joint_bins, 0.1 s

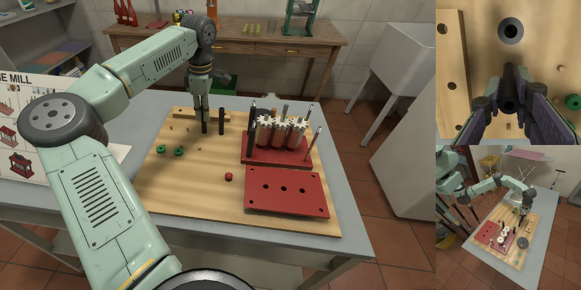R joints -37 105 83 83 76 98 60, 788 -59 91, 0 0 -100, -95 30 0, 15. Torso joints 581. Base. Head -10 45. Camera 236 -14 493, 70 -12 -70, -17 -99 0

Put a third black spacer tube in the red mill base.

128 129 127 127 127 129 128 20 128 128 128 128 128 128
